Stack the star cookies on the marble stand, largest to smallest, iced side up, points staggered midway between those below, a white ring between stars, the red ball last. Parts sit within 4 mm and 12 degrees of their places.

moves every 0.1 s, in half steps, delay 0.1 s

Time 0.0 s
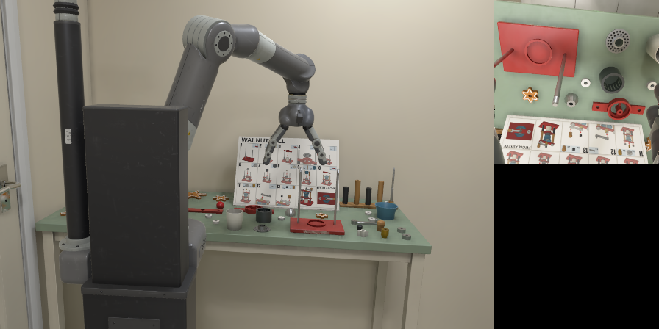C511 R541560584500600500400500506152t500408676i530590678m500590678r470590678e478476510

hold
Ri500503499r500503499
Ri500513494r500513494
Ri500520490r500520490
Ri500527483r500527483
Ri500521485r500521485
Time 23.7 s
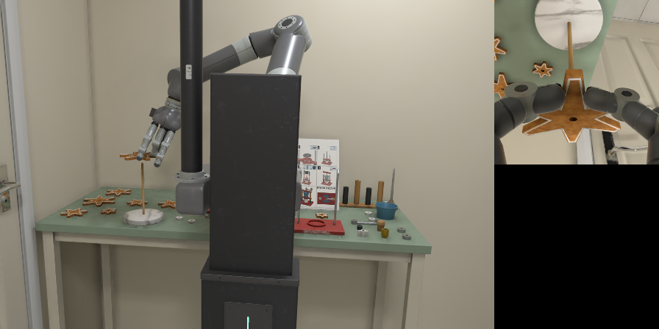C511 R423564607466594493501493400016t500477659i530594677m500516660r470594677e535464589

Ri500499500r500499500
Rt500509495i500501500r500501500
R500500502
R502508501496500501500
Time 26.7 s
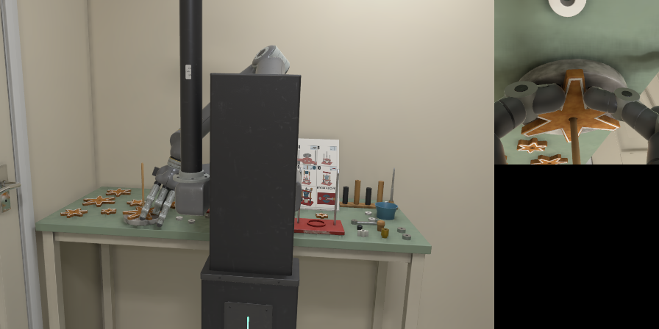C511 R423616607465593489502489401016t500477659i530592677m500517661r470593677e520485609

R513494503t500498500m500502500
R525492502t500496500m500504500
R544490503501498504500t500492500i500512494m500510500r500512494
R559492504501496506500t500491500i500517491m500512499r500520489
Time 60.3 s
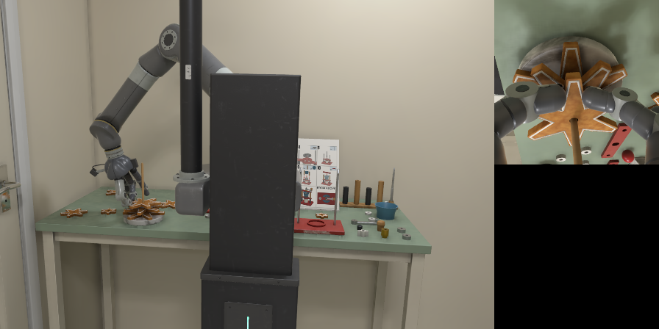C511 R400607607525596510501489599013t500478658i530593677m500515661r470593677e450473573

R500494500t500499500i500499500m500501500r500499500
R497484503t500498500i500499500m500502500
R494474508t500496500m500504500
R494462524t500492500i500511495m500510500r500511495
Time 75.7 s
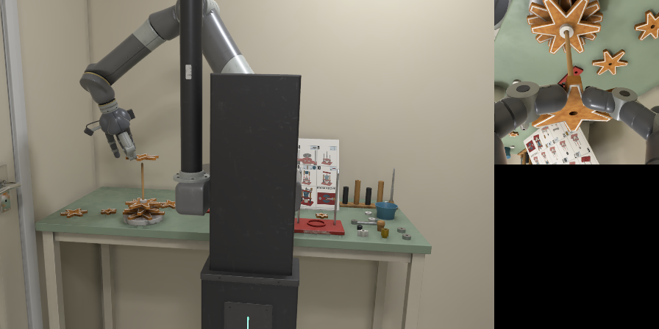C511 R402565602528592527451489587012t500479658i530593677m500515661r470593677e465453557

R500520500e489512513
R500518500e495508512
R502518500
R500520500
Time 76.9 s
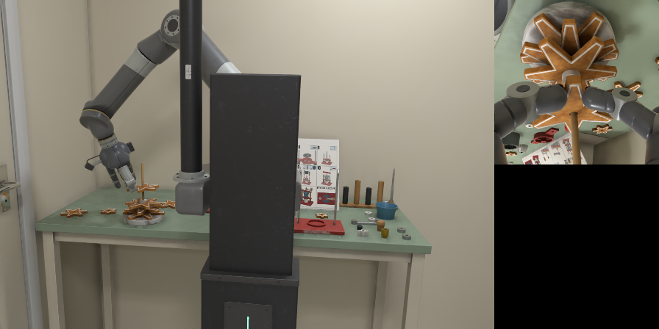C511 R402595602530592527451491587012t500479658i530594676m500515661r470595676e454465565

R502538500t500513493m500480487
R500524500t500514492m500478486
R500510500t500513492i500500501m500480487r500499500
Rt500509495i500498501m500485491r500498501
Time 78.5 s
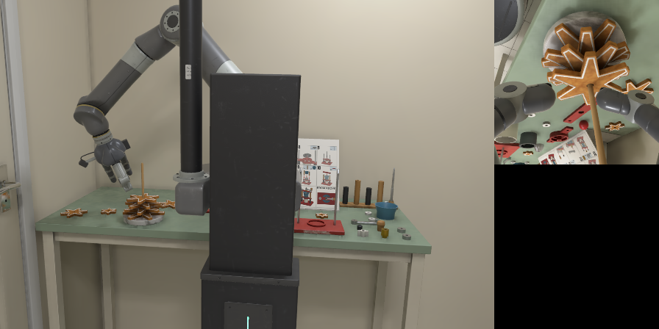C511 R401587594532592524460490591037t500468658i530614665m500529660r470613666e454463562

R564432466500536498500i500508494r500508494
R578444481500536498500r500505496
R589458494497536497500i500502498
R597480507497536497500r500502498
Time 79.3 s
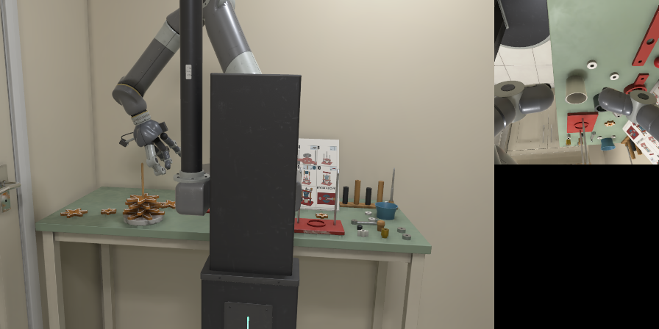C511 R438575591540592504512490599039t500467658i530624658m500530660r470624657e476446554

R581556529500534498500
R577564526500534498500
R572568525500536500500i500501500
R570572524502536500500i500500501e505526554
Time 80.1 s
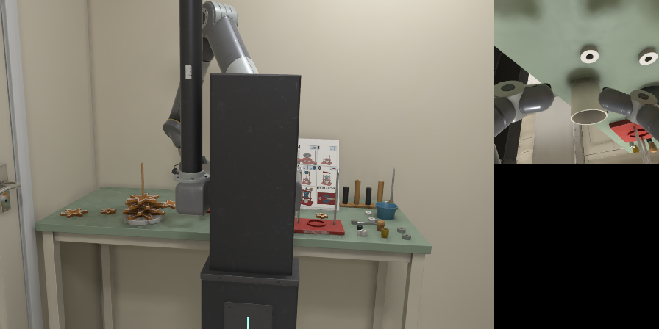C511 R470605601538591481561491578039t500467658i530624658m500530660r470625657e478456575

R536556505502522501500
R525542502
R513530503
R506516500
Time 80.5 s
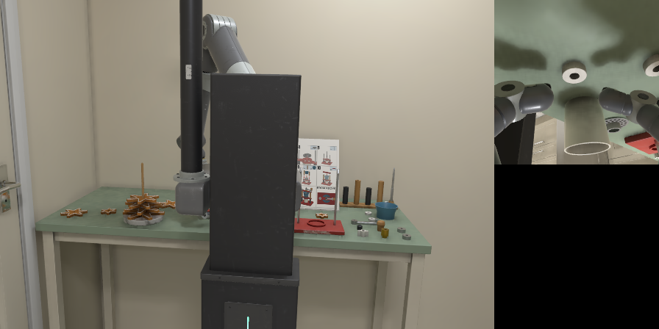C511 R477616602535591476571491570039t500467658i530623658m500530660r470625657e477463584

R502504500500500500500
hold
hold
R500506500t500505500m500496500
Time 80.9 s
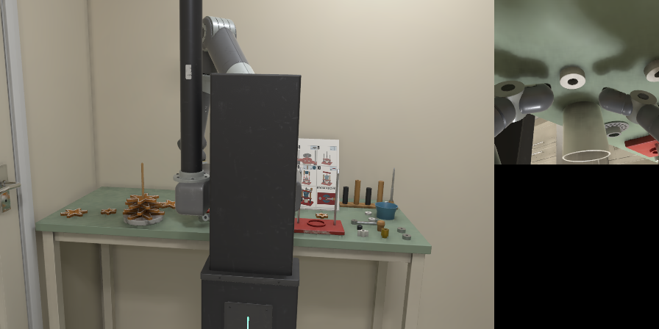C511 R477618602535591476571491570039t500467658i530623658m500530660r470625657e477465586

R500514500t500513500m500488500
R500516500m500488500
R500512500t500510500m500488500
Rt500507500m500495500
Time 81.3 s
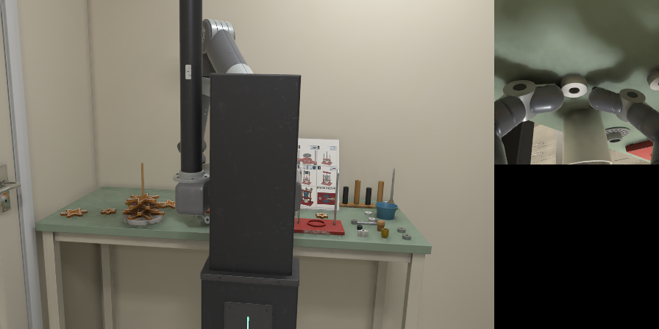C511 R477621602535591476571491570018t500478658i530623658m500519660r470625657e476466587

R500502498t500495499m500499499
Rt500496497i500499500m500496497r500497503
Rt500497498i500496503m500495497r500494505
Rt500502499i500495504m500494498r500493506
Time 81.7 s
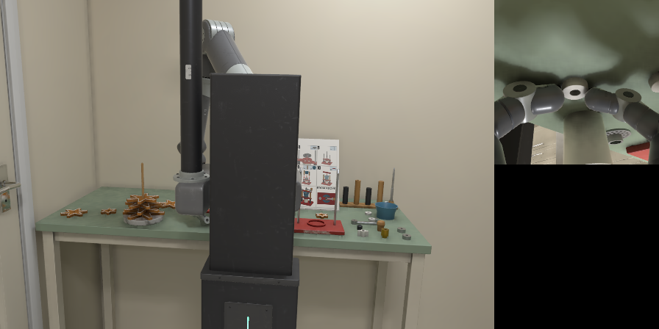C511 R477621602535591477571491570017t500476657i530621661m500517659r470623658e475467587

R502498500i500497502r500492506
R500486500i500499501r500492506
R494472500t500503499i500499500m500495499r500492506
R482454500i500501499r500492505
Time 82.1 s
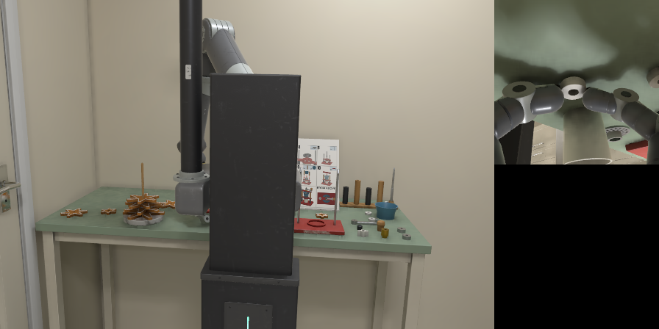C511 R477619602535591477571491570016t500476658i530613667m500515659r470614666e476466586

R468442504t500504499i500499500m500494498r500492505
R448432507t500505498i500492505m500493496r500492505
R434428506m500492496r500492505
R428430508t500505498i500492505r500493504
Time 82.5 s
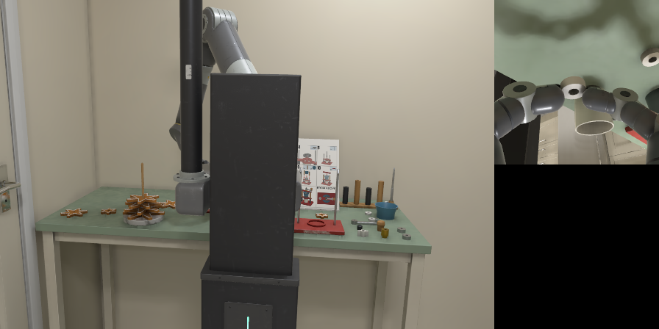C511 R468605603534591477571491570015t500477658i530609669m500515660r470604672e477459579

R428432508i500492505
R424434509500488500500i500492504r500497501
R423434507500476500500r500497501
R421432505500470498500
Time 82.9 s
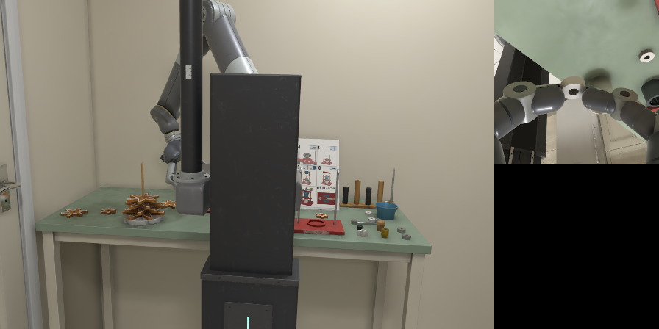C511 R452590605536591480567490574014t500477658i530599674m500515660r470598675e476455572

R421434505500468498500i500496502r500497501
R423434505500466500500
R423434505500466500500
R423438505500468500500
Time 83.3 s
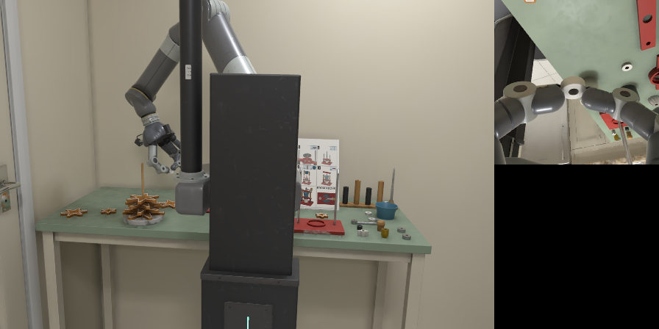C511 R435575606540591489547490588014t500477658i530595676m500515660r470595676e472454567

R423448505500470498500
R427462504500482498500
R435478504
R452492506
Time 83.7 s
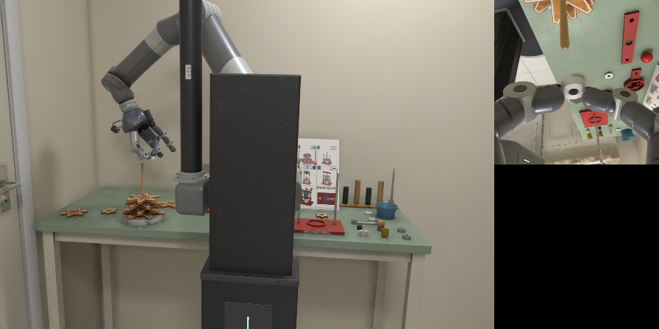C511 R418565607541591496531490595014t500477658i530595677m500515660r470594676e466456565

R468502504
R484502502t500504499m500493497
Rt500503499i500503498m500495497r500503499
Rt500502499i500508496m500496498r500508496
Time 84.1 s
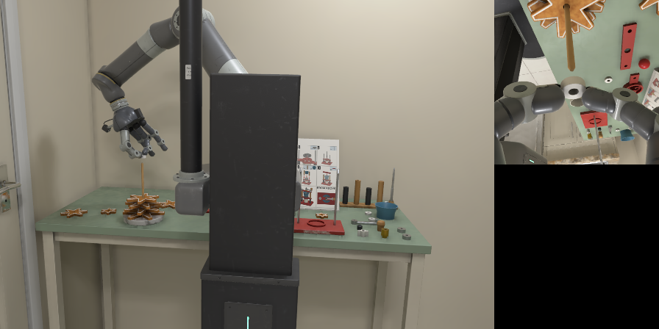C511 R412564608542591496531490595014t500477658i530595677m500515660r470594676e461460566

Ri500510495r500510495
R500502500i500509495r500510495
R500508500502500501500i500507496r500507496
R502514500
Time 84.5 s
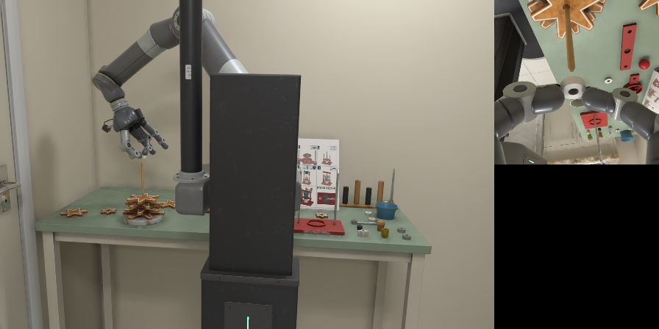C511 R412565608541591496531490594015t500477658i530605671m500515660r470606671e461460566

R502518500
R502520500i500502499r500502499
R500520500
R500520500
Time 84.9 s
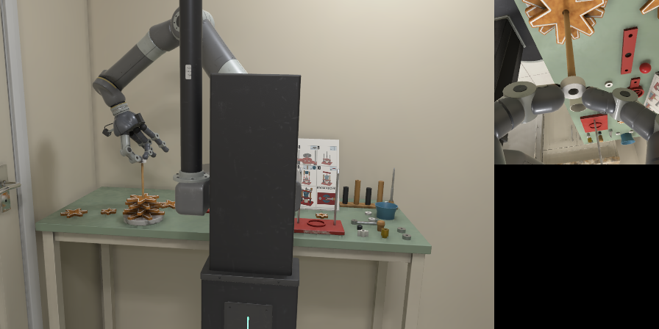C511 R412569608541591497531489594015t500477658i530609669m500515660r470609669e461460567

R502526500e499508513
R502536500
R502554501t500503499i500499500m500495497r500499500
R500572500i500498501m500494497r500497502
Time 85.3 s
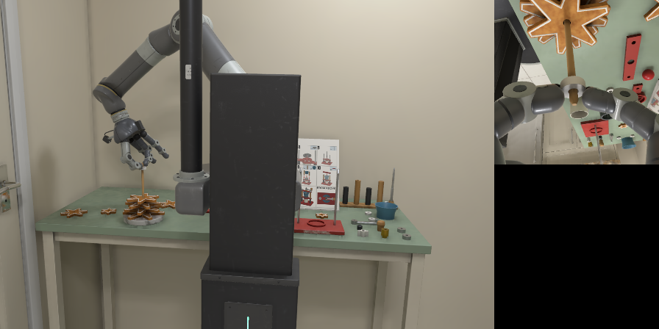C511 R412576608541591497531489594015t500477658i530610669m500515660r470609669e460463569

R500578500t500504499i500496502r500495503
R502576500i500493504m500493496r500493504
R502564500t500505498i500492505m500492496r500492504
R500550500i500492504r500493504
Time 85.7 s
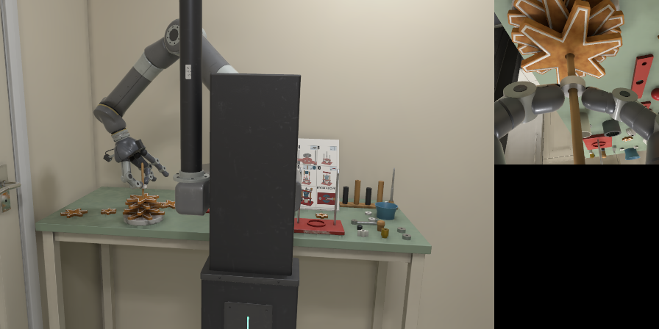C511 R412593608542591497531489594014t500477658i530604672m500515660r470603672e455470573

R500536500500498502500i500494503r500494503
R500524500t500504498m500494497
R500510500t500503498i500500499m500495497r500500499
Rt500502499i500505497m500496498r500506497
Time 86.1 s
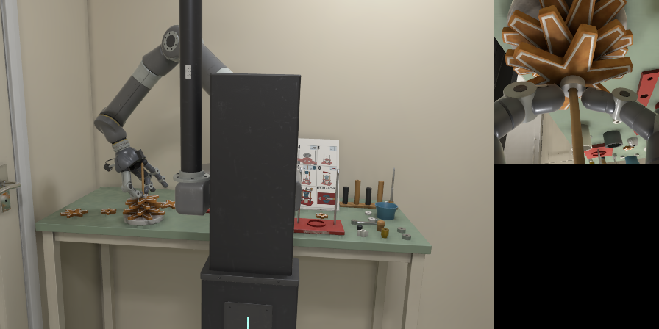C511 R412600608541591497530489595014t500477658i530597675m500515660r470596676e452474575

R502502500i500507496m500495497r500508496
Rt500503499m500494497
Rt500502499i500501500m500495497r500501499
R500500500t500501500i500498501m500498499r500498501
R498498500t500499500i500497502m500501500r500497502
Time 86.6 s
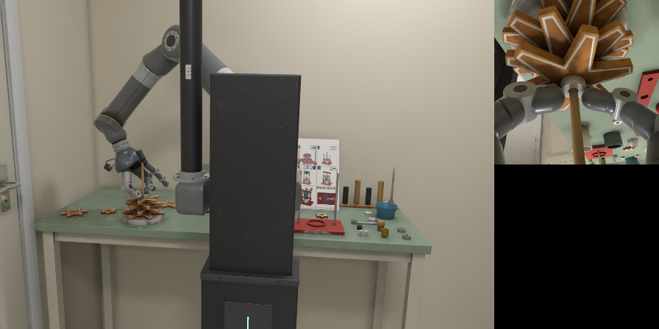C511 R412600608541591497530489595014t500477658i530603672m500515660r470603672e452474575

R491494504t500498500m500502500r500498501
R483488513t500496500m500504500
R477480531t500493500i500505497m500509500r500505497
R476476551t500495500i500514491m500509500r500514492
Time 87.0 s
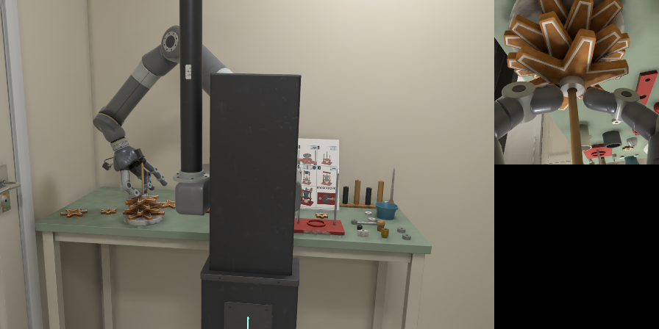C511 R410598609541591497531489595018t500475658i530600673m500517660r470600673e451475576

R483482574t500498500i500516490m500507500r500518488
R497490589i500514491r500516489
R509502595500498502500i500510493r500511492
R519516594503494503500i500507494r500506495
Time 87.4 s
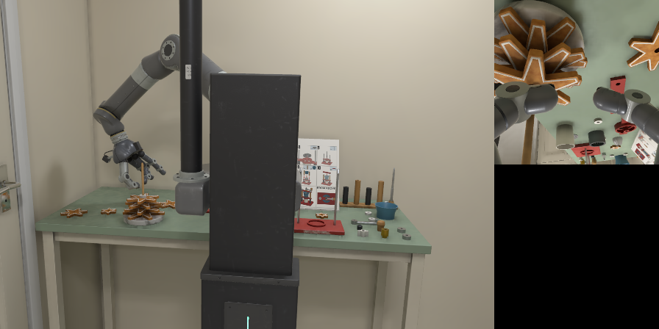C511 R406594624541591497530490595031t500471658i530617663m500526660r470618662e450481580

R526530586506486509500i500504496
R532542579508478515500i500503497r500501499e535502534
R535554567508476517500r500505496e542498535
R534562553508476517500
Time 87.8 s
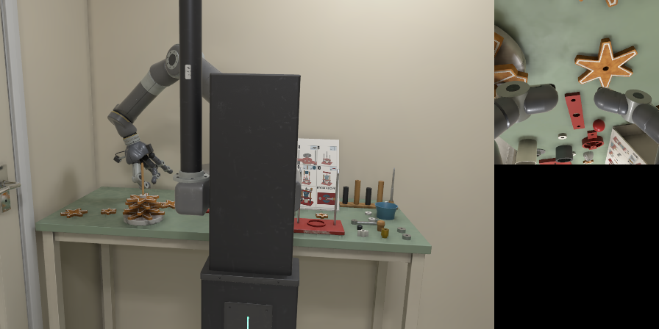C511 R412601644536593503521488597031t500471658i530623658m500526660r470621661e454486588

R526560537508478515500r500502498
R520554522505484513500
R513544509504492507500
R507532504501496504500
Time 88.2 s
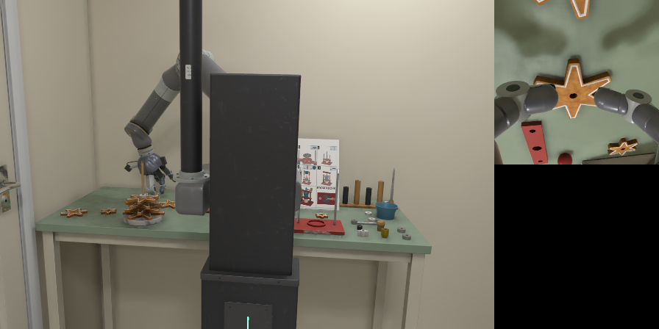C511 R417614653525596512508486599031t500471658i530624657m500526660r470625657e460487594

R502516501500498502500
hold
hold
hold
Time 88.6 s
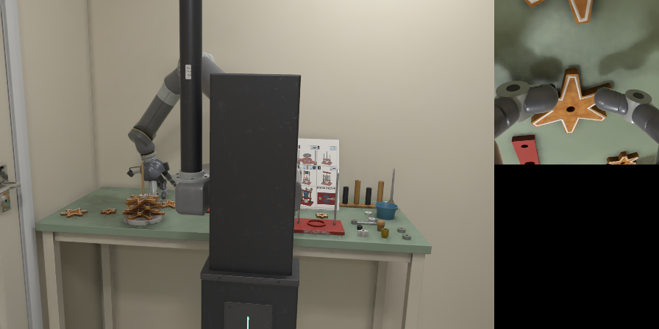C511 R418618654524596513506485599031t500471658i530624657m500526660r470625657e460489595

hold
hold
R500508498t500505500m500495500
R500514498
R500516500m500495500
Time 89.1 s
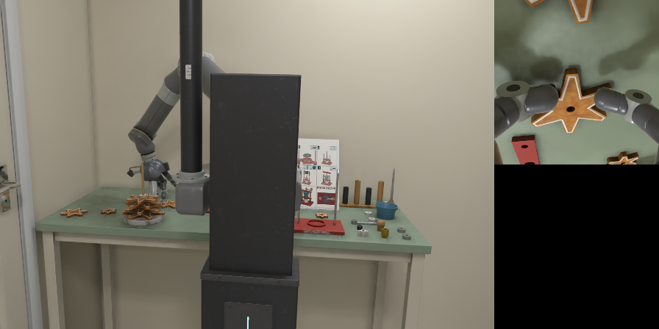C511 R418619654523596513506485599030t500472658i530624657m500525660r470625657e460489595

R500512500t500503500m500495500
Rt500503500m500495500
R500502500t500503500m500495500
Rt500503500m500495500
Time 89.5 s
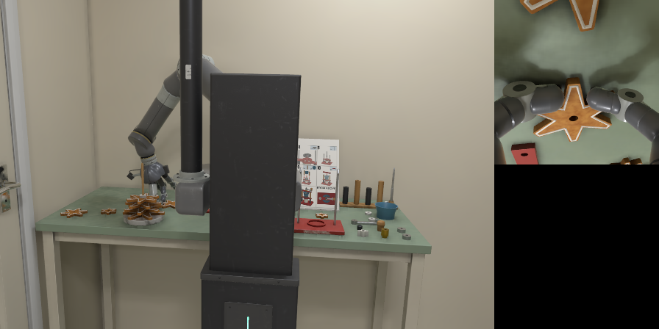C511 R418621653523596513506485599018t500477658i530624657m500519660r470625657e459491596

Rt500504500m500495500
Rt500504500m500495500
Rt500499500m500499499
R502502501t500503498i500497503m500492495r500497503
R502500501t500508495i500494505m500486491r500493506
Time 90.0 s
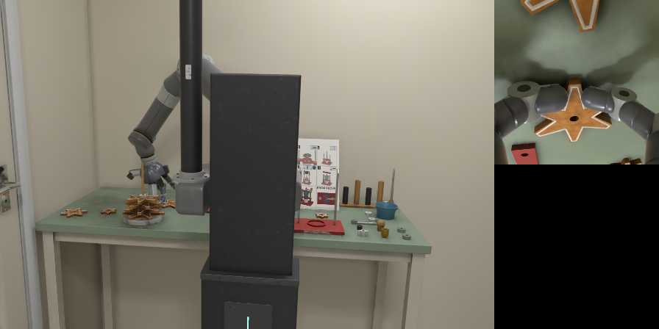C511 R418621653523596513506485599011t500480658i530624657m500514661r470625657e459491596

R502488500t500511494i500493506m500481488r500493506
R501472496t500510495i500492506m500483490r500492506
R499450488500492500500t500507497i500492506m500488494r500492506
R497434480500484500500t500506497i500492506m500491495r500492506
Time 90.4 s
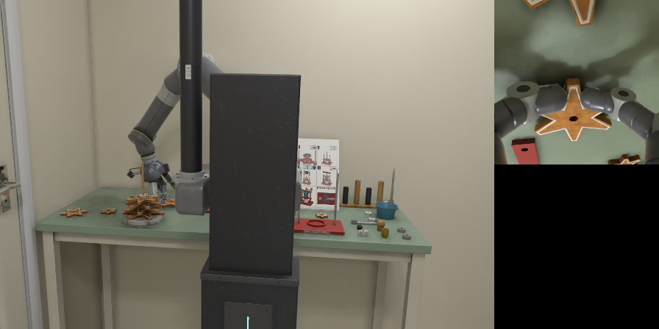C511 R418618653523596513506485599011t500479658i530617663m500513660r470617663e460488595

R495424472500474498500t500507497i500492505m500490495r500492505
R496420466498468499500t500506497i500492505m500491495r500492505
R495418462498466499500t500507496i500492505m500489494r500493504
R496418460498466499500t500509495i500492505m500487493r500493504
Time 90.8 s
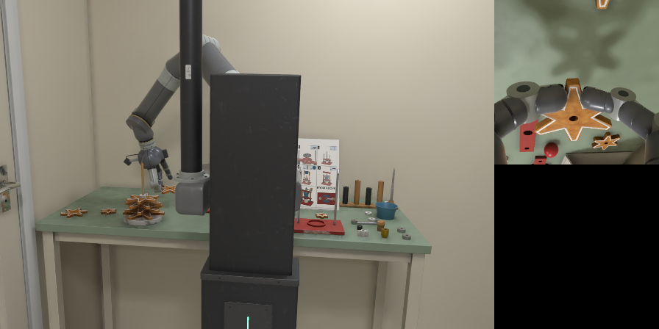C511 R417602648520596517488485598011t500479658i530607670m500513660r470607670e465475588

R493420456498466499500t500510495i500493504m500485492r500494503e534444463
R491422455497466497500t500511494m500483490r500495502e534448463
R490424453497466497500t500512493m500482489r500496502e531452459
R490426451498466499500i500498501m500481488r500496502
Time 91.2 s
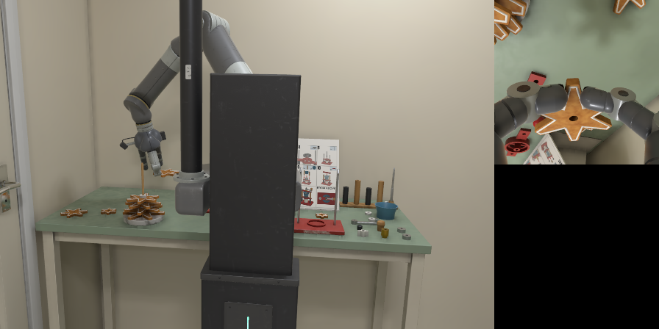C511 R416585638516596521462486591010t500480658i530599675m500513661r470599674e472461579

R489430447498466499500
R488432443499466496500r500497501
R485440438499466496500
R481450431498466499500
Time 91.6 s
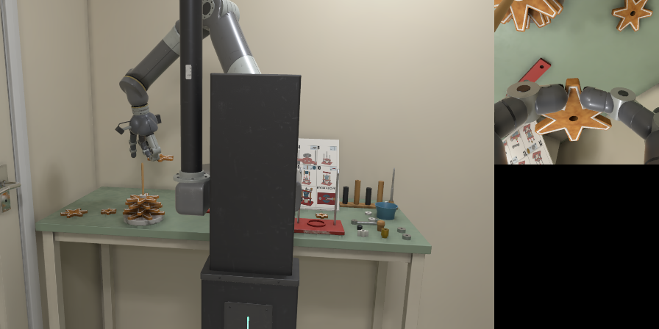C511 R413569627511596524438488578010t500480658i530597676m500513661r470595676e479451568

R479470423498466499500
R480488420500468498500
R482504426500472498500
R487514439500478498500
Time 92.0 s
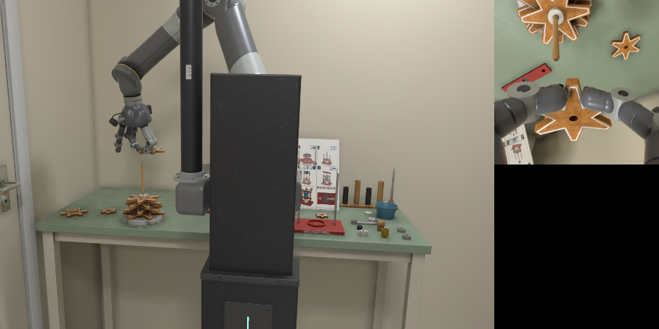C511 R409561610505596526420488559010t500480658i530597676m500513661r470594676e483445558

R491516457498488499500
R493514471t500511493i500499500m500483490
R497508486t500508496i500498500m500489494r500499500
R499504496500500500500t500506496m500491495
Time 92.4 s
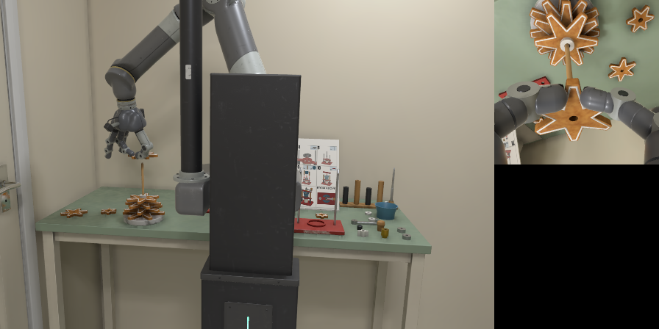C511 R406564600504596526414490550010t500480658i530597676m500513661r470594676e483444556

R500500500i500498501
Rr500501500
R500500500i500499500
R500508500
